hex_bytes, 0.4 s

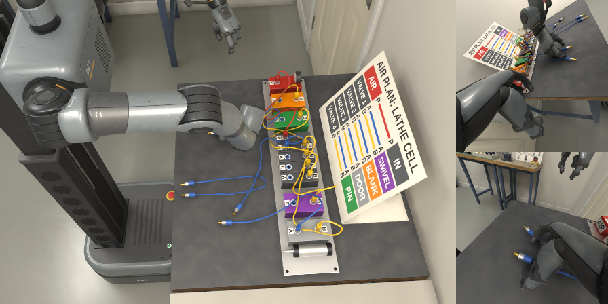R -82 1128 806, -45 89 -9, 0 10 99, 39, tips 17 8 115, 27 84 117, 6 44 75, -13 40 66. L -53 1014 1089, 0 100 1, -59 -1 80, 39, tips 17 -8 116, 27 -85 117, 6 -44 75, -13 -40 66. Base. Camera 1137, -4 84 54, 100 5 0

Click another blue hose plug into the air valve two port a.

7EB8028237FF7E4803ADB80984F7A67FF7C17A680080080080080080080080080080080080095A800800800800800800800800800800800800800800800
